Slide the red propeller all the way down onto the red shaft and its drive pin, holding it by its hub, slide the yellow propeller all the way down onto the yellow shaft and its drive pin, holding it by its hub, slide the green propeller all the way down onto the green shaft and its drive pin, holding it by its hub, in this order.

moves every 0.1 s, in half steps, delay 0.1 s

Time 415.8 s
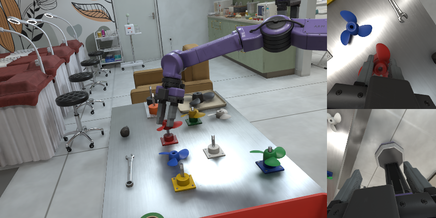C522 R614543520500600500572500569094e695488542 L488605467473591468423500564034e583538469

L500516500
L500516500500500500500
L500514500
L500514500
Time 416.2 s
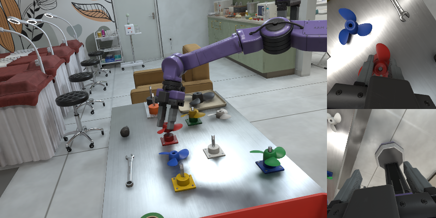C522 R614543520500600500572500569094e695488542 L488607467473591467423500563034e583540469

L500514502
L500514502
L500514500
L500512500
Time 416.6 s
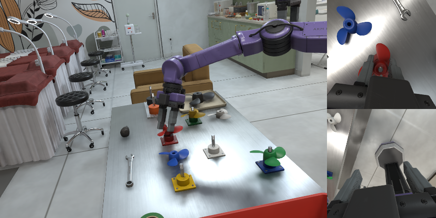C522 R614542520500600500572500569094e695488542 L488610467473591467423500563034e583541469

L500510500
hold
L500504500
hold
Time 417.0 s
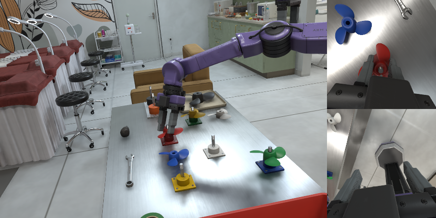C522 R614543520500600500572500569094e695488542 L488611467473591467423500563034e583542468

hold
L500500500500500500510
L500500500500500500509
hold
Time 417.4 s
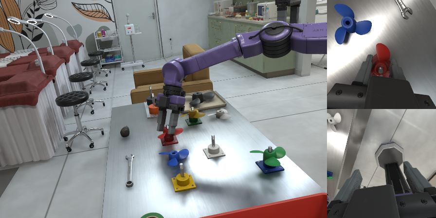C522 R614543520500600500572500569094e695488542 L488611467473591467423500563043e582542468

hold
L500498500
L500488500
L500474502
L502450502500502500500
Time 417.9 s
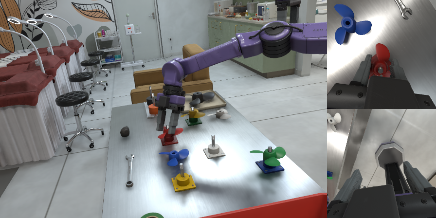C522 R614543520500600500572500569094e695488542 L488610467473591467423500563043e583541468

L508432512500508500500e518458523
L530428538500518500500
L553438570500528500500
L573458598498538500500
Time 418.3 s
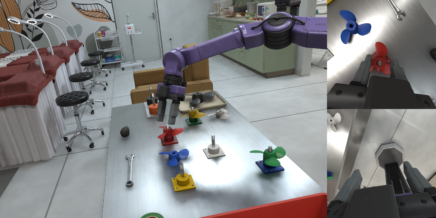C522 R613543520500600500572500569094e695488542 L491600471471591470428499569043e588533475

L586480614498544500500
L589496621498548500500e601466572
L589508619500550500500e593468559
L581522607500548500500e578468540
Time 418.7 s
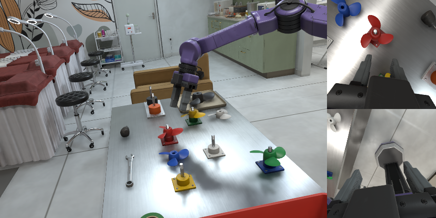C522 R614543520500600500572500569094e695488542 L504598490464590478448500585043e604526487

L569534593500546500500e553468521
L548542565498538500500e525476506
L528542537498528498500e505484497
L511530516500516498500e495492495
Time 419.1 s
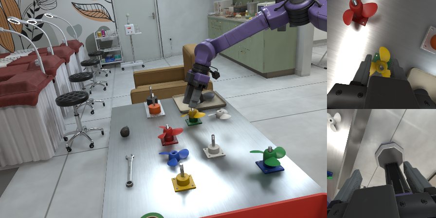C522 R614542520500600500572500569094e695488542 L513603502459590486468500595043e610522489

Le495494495
hold
hold
hold
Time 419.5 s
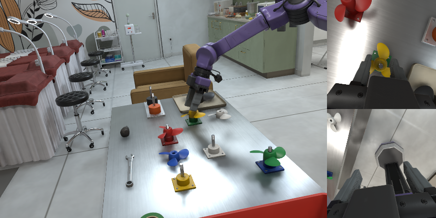C522 R614543520500600500572500569094e695488542 L514606503460591488471500596043e609521488

hold
L498502500
L496506499e493500495
L494514499e487504494
L494520499e485504491
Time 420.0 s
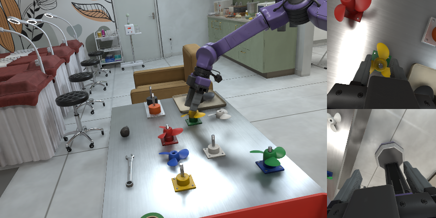C522 R614543520500600500572500569094e695488542 L513606503460591488471500596043e608521488

L496524499
L498524500
L500520500
L500516500
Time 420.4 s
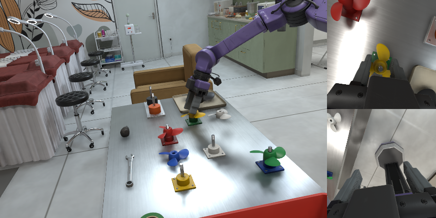C522 R614543520500600500572500569094e695488542 L512610503460591488471500596043e607523487

hold
hold
hold
L500500500500500500495
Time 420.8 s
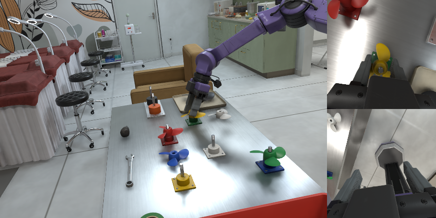C522 R614543520500600500572500569094e695488542 L512611503460591488471500596043e606523487

hold
L502500500500500500495
hold
L502500500500500500495
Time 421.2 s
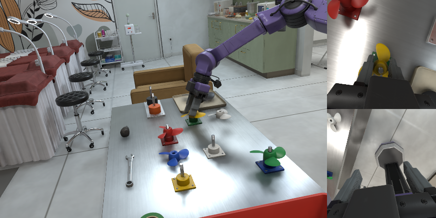C522 R614543520500600500572500569094e695488542 L512611503460591488471500596035e606523487

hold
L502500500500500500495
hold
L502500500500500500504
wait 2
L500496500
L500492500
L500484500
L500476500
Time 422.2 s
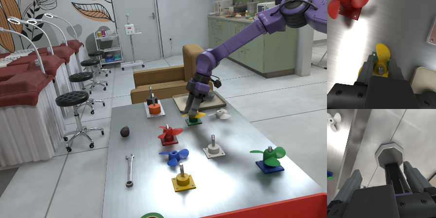C522 R614543520500600500572500569094e695488542 L512611503460591487471500596034e606523487

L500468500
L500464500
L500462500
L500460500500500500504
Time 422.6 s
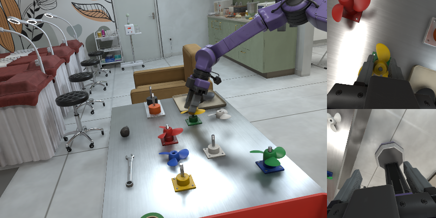C522 R614543520500600500572500569094e695488542 L512606503459591488471500596035e607520487

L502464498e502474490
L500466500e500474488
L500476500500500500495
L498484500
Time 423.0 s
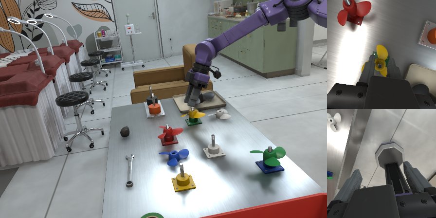C522 R614543520500600500572500569094e695488542 L513600503459591488471500596029e608516485

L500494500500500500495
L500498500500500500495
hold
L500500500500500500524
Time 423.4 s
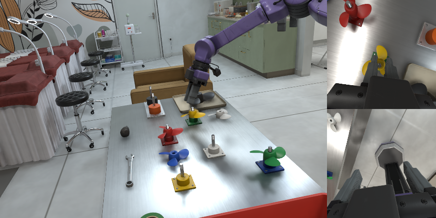C522 R614543520500600500572500569094e695488542 L512599503459591488471500596019e608516485

L500502500
L500504500
L502510500
L502518500
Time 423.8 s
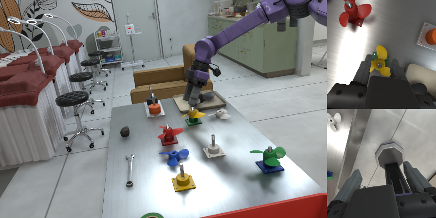C522 R614543520500600500572500569094e695488542 L512599503459591488471500596043e608516485

L502528500500498500500
L502536500
L502538500
L502538498500498500500
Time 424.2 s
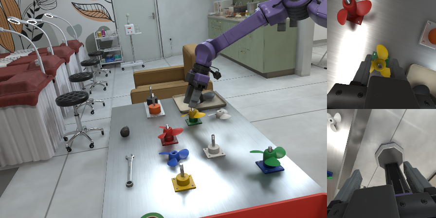C522 R614543520500600500572500569094e695488542 L513604503459591487470500595043e607518486

L502536498
L502530500
L502524500
L500518500
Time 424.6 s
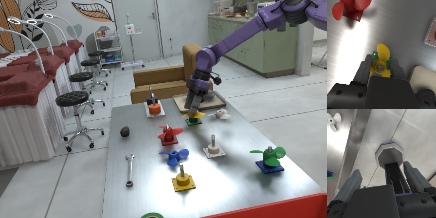C522 R614543520500600500572500569094e695488542 L513609503460591487469500595043e606521486

L500510500
hold
hold
L502502500500500500495
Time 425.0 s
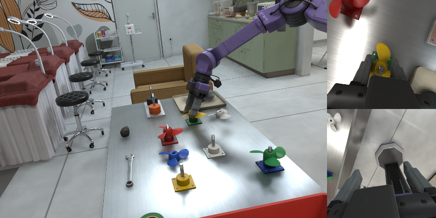C522 R614543520500600500572500569094e695488542 L513611503460591487469500595043e606522487

hold
L502502500500500500495
hold
L502502500500500498495
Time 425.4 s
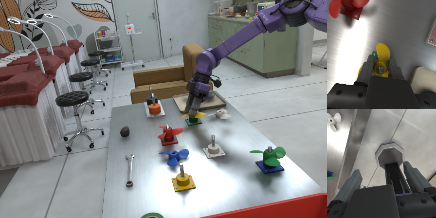C522 R614543520500600500572500569094e695488542 L513611503459590487470500595035e606522487

hold
L502502500500500498495
L502502500500500500500
L502502500500500500504
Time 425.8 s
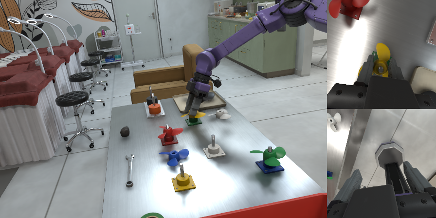C522 R614543520500600500572500569094e695488542 L513611503459590487470500595034e606522486

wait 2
L500498500
L500494500
L500486500
L500476500
L500468500
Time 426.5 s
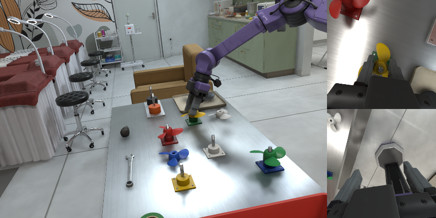C522 R614543520500600500572500569094e695488542 L513610503460591487470500595034e606521486

L500462500
L500460500
L500460500
L500462500
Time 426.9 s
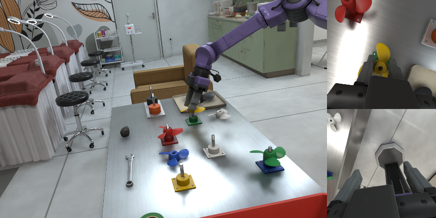C522 R614543520500600500572500569094e695488542 L513604503460591487470500595034e607518486

L500468500
L500474500
L500482500
hold
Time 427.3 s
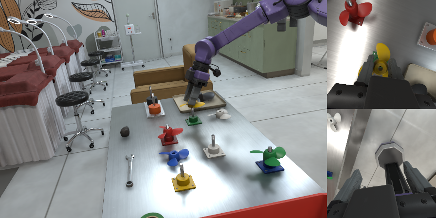C522 R614543520500600500572500569094e695488542 L513599503460591487470500595034e608515485

hold
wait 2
L499498492500502500500
L497496479500504500500
L493494456500508500500
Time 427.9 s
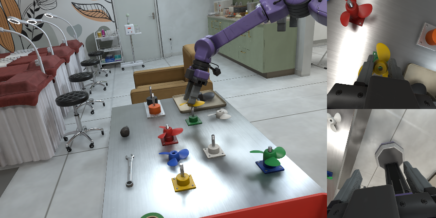C522 R614543520500600500572500569094e695488542 L513599502460591487470500595034e608515485

L487490433500514500500
L484488406500518500500
L479486385500522500500
L477488372500526500500
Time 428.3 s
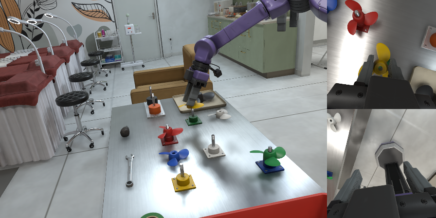C522 R614543520500600500572500569094e695488542 L510597491459591490477500597034e605507479

L475490364500528500500
L475492362500528500500
L477494362500530500500e454452389
L477496362500530500500e454462378
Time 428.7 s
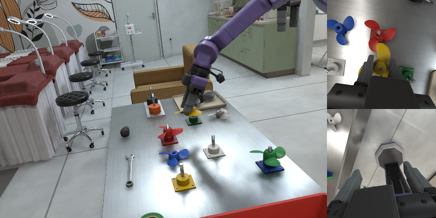C522 R614543520500600500572500569094e695488542 L506595470458591497492500600034e598498463

L477500362500530500500
L475502360500528500500
L475506360498528500500
L475506360498528500500
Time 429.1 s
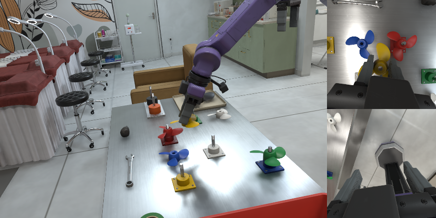C522 R614543520500600500572500569094e695488542 L502595448458591504508500600034e591494441

L477508362500530500500
L477510362500528500500
L478514366500528502500
L480514379500524502500
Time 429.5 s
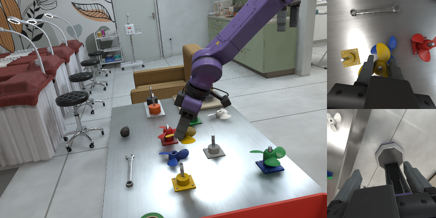C522 R614543520500600500572500569094e695488542 L498597426459591510524500597034e588497419

L483514398500520502500
L487510425500514500500
L492506450498510500500
L497502471498506500500
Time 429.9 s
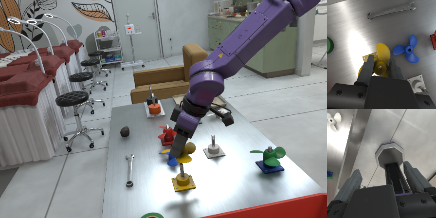C522 R614543520500600500572500569094e695488542 L496599410460591515535500594034e587502407

hold
hold
L500500500
hold
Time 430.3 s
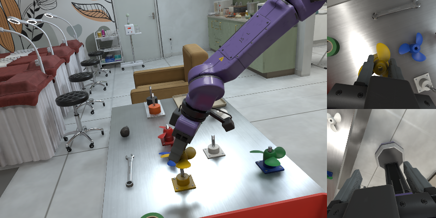C522 R614543520500600500572500569094e695488542 L495599408461591515537501593034e587503406

hold
L500500500
L500502500
L500506500
L500510500502502500500
L500510500
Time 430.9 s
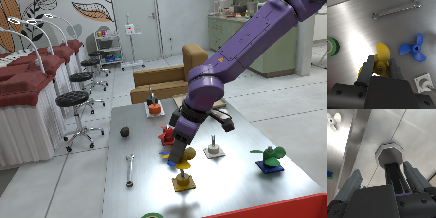C522 R614543520500600500572500569094e695488542 L495600408461591515537500593034e586503406

L500510500
L502508500
L502510500
L502512500500502500500
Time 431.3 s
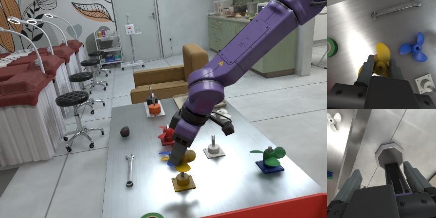C522 R614543520500600500572500569094e695488542 L495602408461591516537500593034e586504405

L500514500
L500514500
L500512500500502500500
L500512500
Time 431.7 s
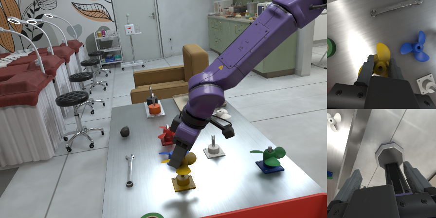C522 R614543520500600500572500569094e695488542 L495604408461591517538500592034e585506404

L500512500
L500514500500502500500
L500514500
L500514500
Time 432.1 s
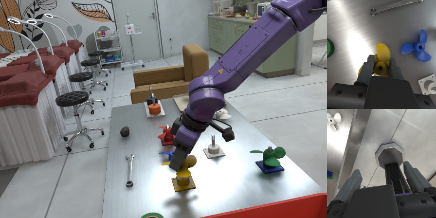C522 R614543520500600500572500569094e695488542 L495606408461591517539500592034e585507404

L500514500
L500514500
L500514500
L500514500
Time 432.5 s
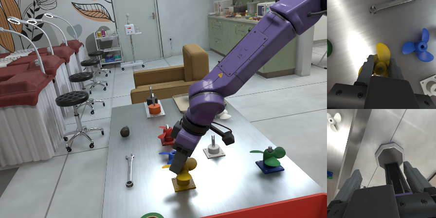C522 R614543520500600500572500569094e695488542 L495608408461591517540500592034e584509403

L500514500
L500514500
L500512500
L500508500
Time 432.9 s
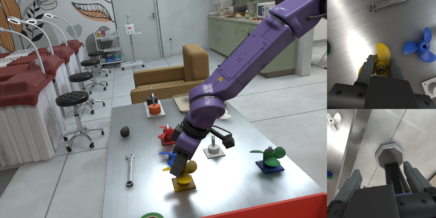C522 R614543520500600500572500569094e695488542 L495611408461591517539500592034e583510403

hold
hold
hold
L500500500500500500510
L500500500500500500509
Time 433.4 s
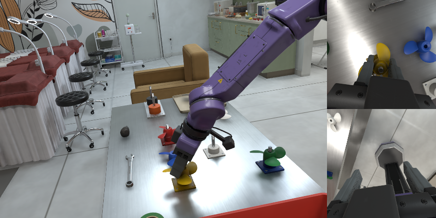C522 R614543520500600500572500569094e695488542 L495611408461591517539500592035e583510403

hold
hold
L502494500
L502484500
L502464500
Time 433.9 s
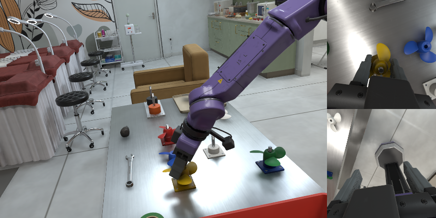C522 R614543520500600500572500569094e695488542 L495611408461591517539500592043e584510403

L504444501
L524432504498502498500
L559432510498504498500e546426516
L597448517497508495500e558414526
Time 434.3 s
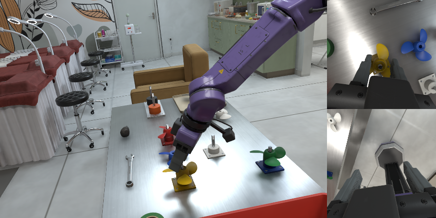C522 R613543520500600500572500569094e695488542 L497603408462591517540500592043e588502404

L623468519497512493500e563412535
L638486522495514491500e562422543
L642498522496516489500e561430549
L644504523494518487500e558438555
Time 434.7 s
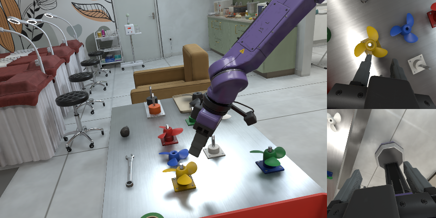C522 R614542520500600500572500569094e695488542 L515597411465592517545500589043e598489410

L646506523494520487500e557446560
L648506523492520486500e556450564
L648508523494518489500e556456566
L638516524494516489500e545468558
